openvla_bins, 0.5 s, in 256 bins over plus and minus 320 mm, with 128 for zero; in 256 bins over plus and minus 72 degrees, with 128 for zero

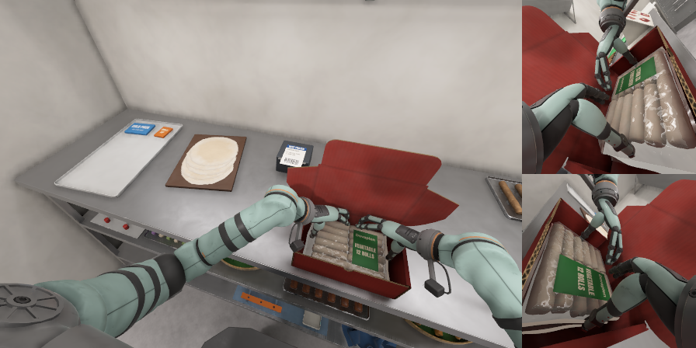R 293 172 554, -15 50 85, -58 -74 34, 81, tips 14 -12 103, 18 89 104, 3 90 106. L 187 148 581, 31 62 73, -92 40 5, 81, tips 12 11 103, 18 -89 104, 3 -90 105. Base. Head 19 41. Camera 1441, -2 -71 -70

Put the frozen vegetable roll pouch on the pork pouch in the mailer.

132 129 132 128 128 128 215 128 128 128 128 128 128 128 128 128 127 127 134 128 128 128 227 128 129 128 128 128 128 128 128 128 128 128 128 128 128
